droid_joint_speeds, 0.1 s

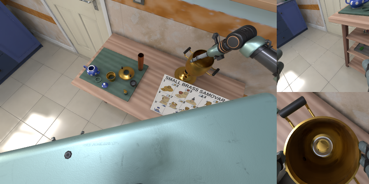R joints -9 68 107 59 -68 107, 476 -481 308, 36 -2 -93, 1 -100 2, 116, tips 0 -68 146, 12 65 147, -12 65 147. L joints -50 15 92 45 26 49, 251 372 104, 88 21 -42, 8 -95 -30, 126, tips 0 75 145, 12 -74 147, -12 -74 147. Torso joints 888. Base. Camera 111 -16 867, 40 -9 -91, -22 -98 0

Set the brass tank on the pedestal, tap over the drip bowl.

[0.01, 0.14, -0.51, 0.59, 0.30, -1.16, 0.20, 0.000, 0.000, 0.000, 0.000, 0.000, 0.000, 0.000, 0.000, 0.000, 0.00, 0.00, 0.00, 0.00, 0.00, -0.01, 0.00, 0.000, 0.000, 0.000, 0.000, 0.000, 0.000, 0.000, 0.000, 0.000, 0.000, 0.000, 0.000, 0.00]
